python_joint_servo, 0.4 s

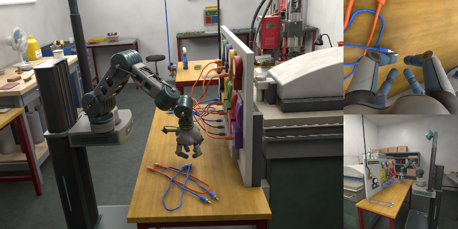R joints 78 -49 38 95 -31 50 -43, 490 -242 869, 6 35 -94, 79 56 26, 29, tips 0 -26 156, 23 0 155, 0 22 155, -23 0 155. Torso joints 582. Base. Camera 522 -1462 1522, -8 93 -36, 100 6 -7
arm.servo_j([1.362, -0.848, 0.666, 1.665, -0.539, 0.866, -0.755])
arm.gripper.move(0.029)
arm.move_thumb(0.000, -0.026, 0.156)
arm.move_index(0.023, 0.000, 0.155)
arm.move_middle(0.000, 0.022, 0.155)
arm.move_ring(-0.023, 0.000, 0.155)
torso.move(0.582)
base.move(0.000, 0.000, 0.000)

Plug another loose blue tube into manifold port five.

arm.servo_j([1.333, -0.989, 0.633, 1.770, -0.338, 0.766, -0.787])
arm.gripper.move(0.040)
arm.move_thumb(0.000, -0.029, 0.158)
arm.move_index(0.030, 0.000, 0.158)
arm.move_middle(0.000, 0.030, 0.157)
arm.move_ring(-0.029, 0.000, 0.157)
